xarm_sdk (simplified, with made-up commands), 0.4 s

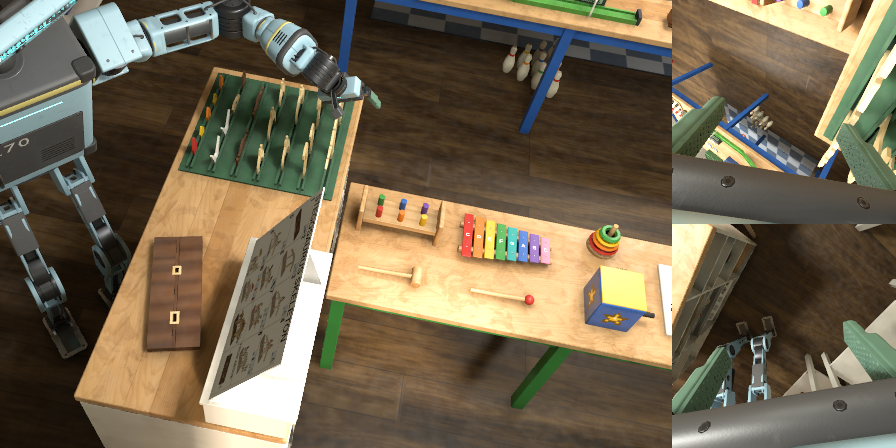R 433 -345 374, 0 0 -100, 0 -100 0, 110. L 407 767 233, 12 59 -80, -71 -51 -48, 110. Base. Camera 1369 -210 1567, -41 42 -81, 61 79 9
right.set_servo_cartesian([433.5, -345.0, 373.6, -179.9, 0.0, -0.1])
right.set_gripper_position(850)
left.set_servo_cartesian([407.2, 767.0, 233.2, -148.9, 21.2, -42.2])
left.set_gripper_position(850)
base.move(0.0, 0.0, 0.0)

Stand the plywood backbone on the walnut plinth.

right.set_servo_cartesian([433.5, -344.9, 373.6, -179.9, 0.0, -0.1])
left.set_servo_cartesian([366.6, 770.7, 219.6, -167.6, 21.6, -46.3])
